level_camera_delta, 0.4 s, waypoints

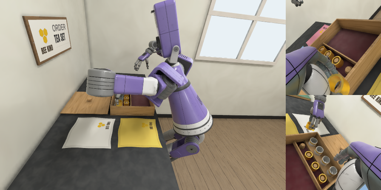R 32 366 1119, 0 100 0, -82 0 -58, 96, tips 15 -12 123, 21 106 124, 4 106 125, -13 107 122. L -118 507 787, 0 100 0, -25 0 -97, 37, tips 15 -20 124, 24 -72 125, 6 -73 125, -10 -44 55. Base. Camera 648, 5 49 87, 100 -10 0

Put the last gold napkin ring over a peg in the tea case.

R500500500500500500500t500500500i500500500m500500500r500500500 L532506547500533500486t502482496i499509498m500510497r500500500 B500500500
